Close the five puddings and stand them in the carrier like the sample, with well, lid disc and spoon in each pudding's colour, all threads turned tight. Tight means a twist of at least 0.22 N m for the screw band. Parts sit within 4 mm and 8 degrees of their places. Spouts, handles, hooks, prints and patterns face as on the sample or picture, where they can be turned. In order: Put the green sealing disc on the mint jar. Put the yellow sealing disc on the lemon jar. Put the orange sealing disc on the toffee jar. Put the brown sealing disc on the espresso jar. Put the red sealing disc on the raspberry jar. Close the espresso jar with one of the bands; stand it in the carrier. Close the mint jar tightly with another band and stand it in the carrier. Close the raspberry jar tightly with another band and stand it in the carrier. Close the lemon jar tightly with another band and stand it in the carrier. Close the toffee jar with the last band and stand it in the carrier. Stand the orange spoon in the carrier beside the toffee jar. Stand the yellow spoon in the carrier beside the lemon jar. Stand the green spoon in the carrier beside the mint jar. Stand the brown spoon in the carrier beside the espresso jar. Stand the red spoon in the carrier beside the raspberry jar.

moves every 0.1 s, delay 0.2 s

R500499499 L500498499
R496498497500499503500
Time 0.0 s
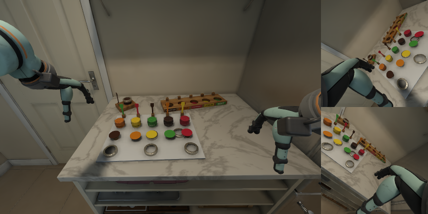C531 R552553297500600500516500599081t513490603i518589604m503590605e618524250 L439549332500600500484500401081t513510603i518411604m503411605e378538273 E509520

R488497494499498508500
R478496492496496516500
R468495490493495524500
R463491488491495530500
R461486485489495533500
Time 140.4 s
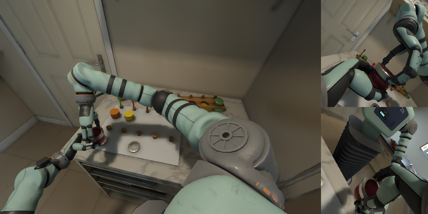C543 R443601323500600500506500400052t513508605i518572605m504572605e507579342 L442610323595504530530500405044t513490605i517433605m503434605e415612215 E452541

R501499499500530500500 Lt502478496
R501499499500541500500e525523498
R501499499500549500500
R501499499500552500500e529521497
R501498499500552500500
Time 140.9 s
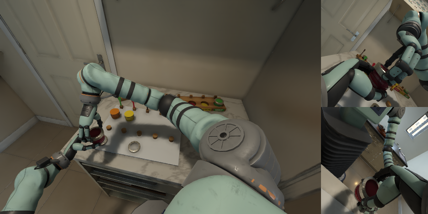C543 R443601323500600500466501406052t513508605i518572605m504572605e514585342 L442610323595504530530500404043t513490605i518433606m503435606e415612215 E452541

R500498499500552500500e522511498
R500499499501552500500
R500499498501552500500e508501500
R500499498500552501500
R500499498500552501500e488491503
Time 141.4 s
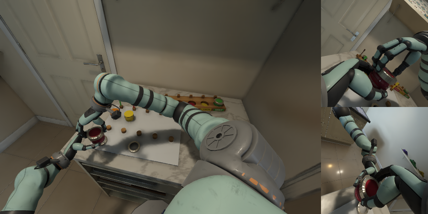C543 R443601323501600500403501476052t513508605i518572605m504572605e527591341 L442610323595504530530500404043t513490605i518433606m503435606e415612215 E452541

R500499498500552500500
R500498499500552500500
R499498498500551500500e465458510
R499498498500543500500e467439513
R500498499500534500500t503523497m500491499e473435509
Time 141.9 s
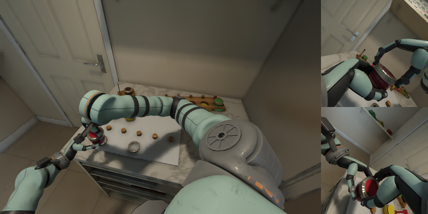C543 R443602323501600499427501568052t513508605i518572605m504572605e519584343 L442611323595504530530500404043t513490605i518434606m503435606e415612215 E452541

R502498500500520500500
R502497500
hold
hold
R500499499500497500500e502500501 Lt501482497i500511498m501508498
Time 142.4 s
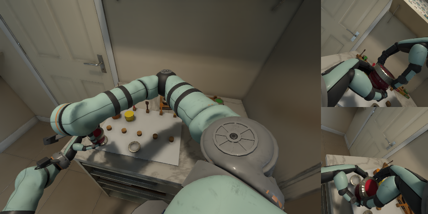C543 R443602323501600500469501595052t514507605i518572605m504571605e508561347 L442611323595503530530500405043t513490605i518434606m503435606e415612215 E452541

R500498499501495500500e504501502 Lt500494500i500504500m500503500
Lt500501500i500499500m500499500
R501498499500499501500t499523496 Lt500501500i500499500m500499500
Lt500502500i500498500m500498500
Lt500502500i500498500m500498500
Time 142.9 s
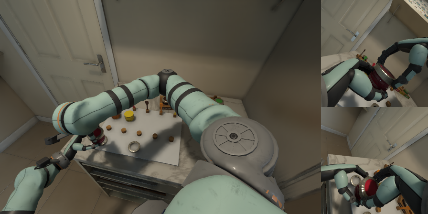C543 R443602323501600500465500594052t516507605i518571605m503571605e509561347 L442610323595504530530500405046t513491605i518433606m503434606e415612215 E452541

Lt500505500i500495500m500493500
R500498498500497500500e501500500 Lt500509500i500490499m500488499
R500499498500485499500e511511502 Lm500489499
R501499498500470500500 Lt500504500
R502498499500459500500 L501498499i500498500m500498500
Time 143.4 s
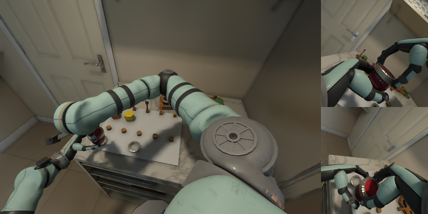C543 R443602323500600500463500593052t514507604i518572605m503571605e510561348 L442610323595504530530500405058t513497605i518426606m503427606e415612215 E452541

R502498500500452500500
R502498500500450501500
R501498499500449501500
R500498499500449501500
R500498499500449501500
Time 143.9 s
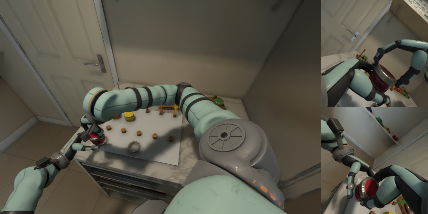C543 R443602323501600500409501541052t514507604i518572605m503571606e527575348 L442610323595504530530500405068t513501605i518420605m503420605e414612215 E452541

R500498499499449500500e497506498
R500498499499449500500t499523497
R499498498500449500500
R499497499500449500500e469497496
R500497499500449500500
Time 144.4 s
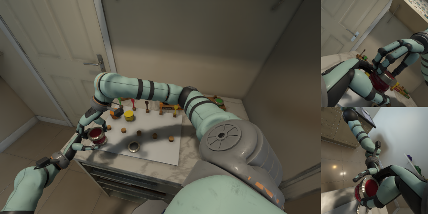C543 R443602323501600500415501448052t514507604i518572605m503571606e530578348 L442610323595504530530500405068t513501605i518420605m503420605e415612215 E452541

R500498498500451501500
R500498498501458500500
R500498498501467500500
R501498499501482500500
R501498499
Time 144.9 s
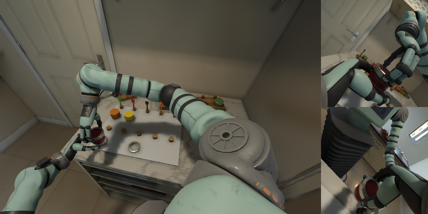C543 R443602323500600500489500401052t512507604i518571605m503571606e513574346 L442611323595503530530500405068t513501605i518420605m503420605e415612215 E452541

R501498499500499500500
R501498499500500500500t502523497
hold
Lt500498500i500504500m500502500
Lt500496500i500506500m500505500
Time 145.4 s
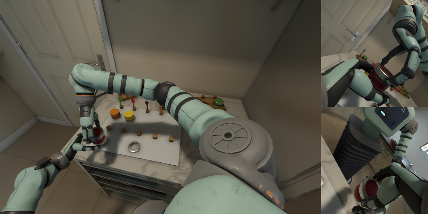C543 R443602323500600500506500400052t512507604i518571605m503571606e509572345 L442611323595504530530500405068t513501605i518420605m503420605e415612215 E452541

Li500506500
Lt500496500i500506500m500505500
Lt500496500i500506500m500505500
Lt500496500i500506500m500505500
Lt500496500i500505500m500505500
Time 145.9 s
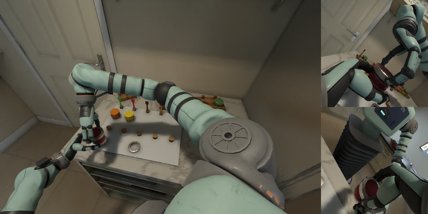C543 R443602323500600500505500400052t513507605i518571605m503571606e509572345 L442611323595504530530500405058t513497605i518427605m503425605e415612215 E452541

Lt500496500i500500501m500505500
Lt500496500i500499500m500505500
Lt500496500m500505500
Rt502523497 Lt500501500m500501500
Lt501486498i500509499m500505498
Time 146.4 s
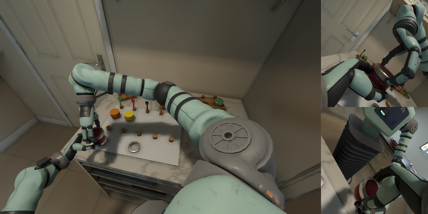C543 R443602323500600500505500400052t513507605i518571605m503571606e509572345 L442611323595504530530500405048t513491605i518430606m503432606e415612215 E452541

Lt502471494i499519497m501510497
Lt503461488i499525495m501514496
Lt503463488m501514496
Lt504462487i500526494m500517496
hold
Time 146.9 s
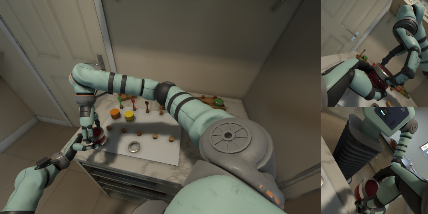C543 R443602323500600500505500400052t513507605i518571605m503571606e509572345 L442611323595504530530500405043t512488604i517432605m504433605e415612215 E452541

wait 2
R501498498500514500500
R501498498500530500500
R501499499500541500500e529516504
R501499499500548500500
R501498499500550500500
